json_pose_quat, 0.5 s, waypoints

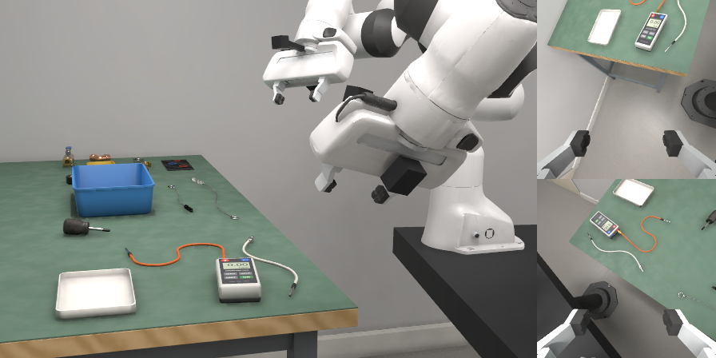R 434 -258 281, 35 48 -80, 68 -72 -13, 80. L 439 353 229, 49 -40 -77, -83 -48 -28, 80. Camera 622 1207 418, -9 -98 -20, -100 9 1
{"right": {"position": [0.434, -0.258, 0.281], "rotation": [0.173, -0.888, -0.334, -0.265], "gripper": 0.080}, "left": {"position": [0.439, 0.353, 0.229], "rotation": [0.037, 0.793, -0.508, 0.336], "gripper": 0.080}}

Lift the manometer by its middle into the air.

{"right": {"position": [0.449, -0.167, 0.236], "rotation": [-0.058, -0.816, -0.448, -0.362], "gripper": 0.030}, "left": {"position": [0.520, 0.194, 0.156], "rotation": [0.125, 0.735, -0.619, 0.246]}}
